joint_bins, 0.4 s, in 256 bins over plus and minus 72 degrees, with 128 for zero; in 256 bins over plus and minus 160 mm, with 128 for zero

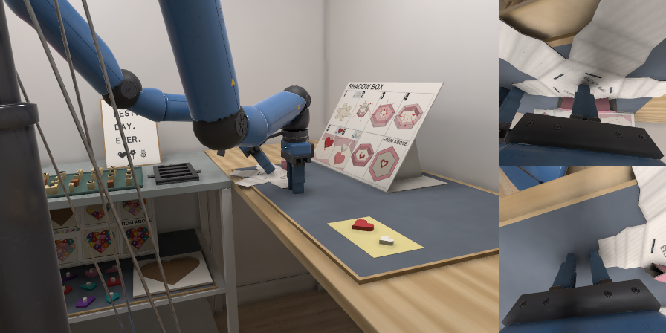R joints 3 9 91 0 -99 46, 489 -235 20, 1 0 -100, 76 65 0, 28. L joints -21 31 51 29 -60 -57, 617 -98 28, 21 -54 -82, 93 36 0, 0. Torso joints 716. Base. Camera -394 -588 307, 85 47 -23, 48 -88 -4

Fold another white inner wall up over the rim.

127 130 126 128 128 129 77 128 128 128 128 128 128 0 128 128 128 128
